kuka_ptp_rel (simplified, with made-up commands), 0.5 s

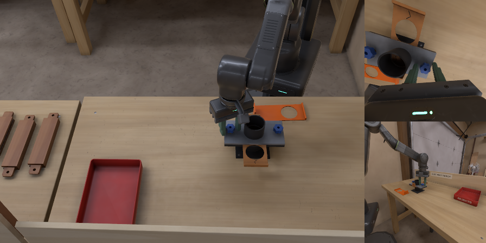R joints -6 32 83 0 65 141, 556 -9 82, 0 0 -100, 71 -71 0, 37. Torso joints 331. Base. Camera 1215 213 972, -55 -31 -78, -43 90 -6

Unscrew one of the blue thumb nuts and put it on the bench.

PTP_REL {A1 0.04, A2 0.00, A3 0.01, A4 0.00, A5 0.08, A6 0.46}
GRIP(0.0)
